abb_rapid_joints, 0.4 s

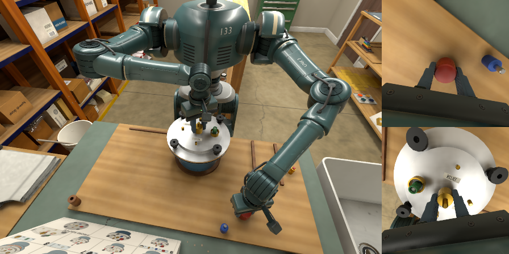R joints 97 16 -97 113 -85 83 62, 339 4 196, 0 0 -100, 56 -83 0, 29. L joints 84 27 -113 67 -85 65 -120, 553 194 35, 0 1 -100, 33 -94 -1, 40. Torso joints 479. Base. Camera 774 51 676, -67 -12 -74, -16 99 -1
T_ROB_R: MoveAbsJ [97.0,15.9,-96.7,112.7,-85.5,83.1,62.0], vmax, fine, tool0;
T_ROB_R: g_MoveTo 29.5;
T_ROB_L: MoveAbsJ [84.4,26.8,-112.8,67.2,-84.9,65.2,-120.4], vmax, fine, tool0;
T_ROB_L: g_MoveTo 40.1;
Set_torso [479.3];
Set_base [0.0,0.0,0.0];

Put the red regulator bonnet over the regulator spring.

T_ROB_R: MoveAbsJ [96.9,15.9,-96.6,112.7,-85.6,83.2,60.8], vmax, fine, tool0;
T_ROB_R: g_MoveTo 19.1;
T_ROB_L: g_MoveTo 35.2;
Set_base [0.0,-0.1,0.0];
